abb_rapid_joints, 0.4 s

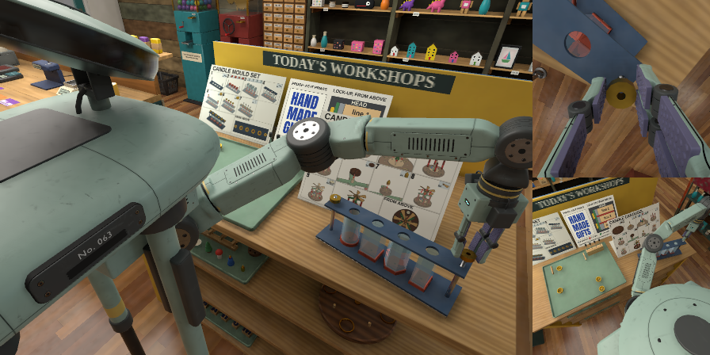R joints 39 115 94 53 68 102 -118, 467 -586 166, -1 0 -100, 41 -91 0, 29. Torso joints 620. Base. Camera -120 -442 652, 72 40 -56, 48 -88 -2
MoveAbsJ [39.2,114.5,93.6,53.0,67.7,101.6,-117.8], vmax, fine, tool0;
g_MoveTo 28.7;
Set_torso [619.6];
Set_base [0.0,0.0,0.0];

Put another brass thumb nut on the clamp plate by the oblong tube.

MoveAbsJ [38.5,113.9,93.8,54.6,67.9,100.5,-118.5], vmax, fine, tool0;
g_MoveTo 18.1;
